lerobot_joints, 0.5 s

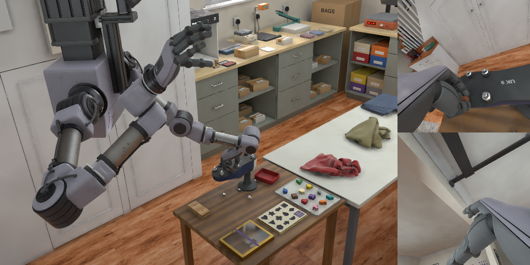R joints 20 73 136 -27 -47 123, 451 -341 971, 96 26 11, 2 -45 90, 96, tips 15 -12 123, 26 105 124, 5 106 125, -16 106 122, -40 102 103. L joints 35 2 40 -9 -110 165, 456 344 190, 1 1 -100, 97 -24 0, 9, tips 14 -34 124, 21 -58 125, 5 -58 125, -12 -42 56, -28 -39 51. Torso joints 689. Base. Camera 556 -1279 1232, -13 88 -46, 99 11 -7
{"right_j1.pos": 19.8, "right_j2.pos": 72.9, "right_j3.pos": 135.7, "right_j4.pos": -27.1, "right_j5.pos": -46.6, "right_j6.pos": 123.3, "right_grip.pos": 100, "right_thumb_x.pos": 15.0, "right_thumb_y.pos": -12.1, "right_thumb_z.pos": 123.1, "right_index_x.pos": 25.9, "right_index_y.pos": 105.5, "right_index_z.pos": 124.4, "right_middle_x.pos": 5.0, "right_middle_y.pos": 106.4, "right_middle_z.pos": 125.3, "right_ring_x.pos": -16.1, "right_ring_y.pos": 106.2, "right_ring_z.pos": 121.7, "right_little_x.pos": -39.7, "right_little_y.pos": 102.0, "right_little_z.pos": 103.2, "left_j1.pos": 34.8, "left_j2.pos": 1.6, "left_j3.pos": 39.9, "left_j4.pos": -8.8, "left_j5.pos": -110.1, "left_j6.pos": 164.7, "left_grip.pos": 9, "left_thumb_x.pos": 13.9, "left_thumb_y.pos": -34.3, "left_thumb_z.pos": 123.8, "left_index_x.pos": 21.4, "left_index_y.pos": -58.1, "left_index_z.pos": 124.9, "left_middle_x.pos": 5.0, "left_middle_y.pos": -58.4, "left_middle_z.pos": 124.7, "left_ring_x.pos": -11.7, "left_ring_y.pos": -42.4, "left_ring_z.pos": 55.9, "left_little_x.pos": -27.6, "left_little_y.pos": -39.3, "left_little_z.pos": 50.9, "t1.pos": 688.6, "forward.pos": 0.0, "left.pos": 0.0, "turn_left.pos": 0.0}

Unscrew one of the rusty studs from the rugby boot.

{"right_j1.pos": 19.7, "right_j2.pos": 73.2, "right_j3.pos": 135.6, "right_j4.pos": -27.2, "right_j5.pos": -46.6, "right_j6.pos": 123.7, "right_grip.pos": 100, "right_thumb_x.pos": 15.0, "right_thumb_y.pos": -12.0, "right_thumb_z.pos": 123.1, "right_index_x.pos": 25.9, "right_index_y.pos": 105.4, "right_index_z.pos": 124.4, "right_middle_x.pos": 5.0, "right_middle_y.pos": 106.3, "right_middle_z.pos": 125.3, "right_ring_x.pos": -16.1, "right_ring_y.pos": 106.2, "right_ring_z.pos": 121.8, "right_little_x.pos": -39.7, "right_little_y.pos": 102.0, "right_little_z.pos": 103.2, "left_j1.pos": 36.8, "left_j2.pos": 2.6, "left_j3.pos": 36.8, "left_j4.pos": -5.0, "left_j5.pos": -110.2, "left_j6.pos": 168.8, "left_grip.pos": 0, "left_thumb_x.pos": 18.1, "left_thumb_y.pos": -58.3, "left_thumb_z.pos": 114.3, "left_index_x.pos": 20.5, "left_index_y.pos": -45.5, "left_index_z.pos": 120.0, "left_middle_x.pos": 5.0, "left_middle_y.pos": -46.6, "left_middle_z.pos": 119.1, "left_ring_x.pos": -11.6, "left_ring_y.pos": -42.5, "left_ring_z.pos": 55.8, "left_little_x.pos": -27.3, "left_little_y.pos": -39.4, "left_little_z.pos": 50.8, "t1.pos": 688.5, "forward.pos": 0.0, "left.pos": -0.1, "turn_left.pos": 0.0}
